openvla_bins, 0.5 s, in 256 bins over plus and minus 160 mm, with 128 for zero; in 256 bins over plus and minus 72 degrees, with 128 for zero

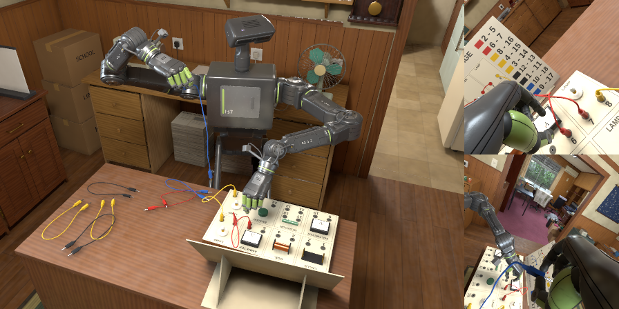R -149 -208 1218, 37 79 49, 75 7 -66, 1, tips 18 35 106, 19 56 108, 6 45 63, -10 43 56, -22 41 51. L 64 186 1318, -5 84 54, 57 -42 71, 12, tips 15 -28 125, 15 -66 126, 6 -44 74, -10 -40 66, -21 -39 60. Base. Camera 1827, 1 -82 -58

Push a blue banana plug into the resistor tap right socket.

128 128 128 128 128 128 0 128 128 128 128 128 128 128 128 128 128 128 128 128 128 128 128 128 128 128 128 128 32 128 128 128 128 128 128 128 128 128 128 128 128 128 128 128 128 128 128
